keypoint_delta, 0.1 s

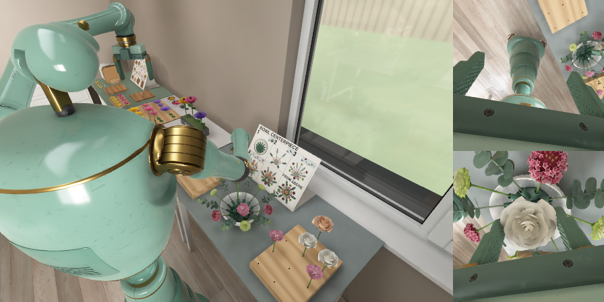R 24 810 837, -10 95 -29, 81 25 54, 65. L -372 323 929, 0 100 0, 99 0 -11, 110. Base. Camera 1816, -2 61 79, 100 3 0

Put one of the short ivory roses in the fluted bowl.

R501521489508503505493498495 B500500500
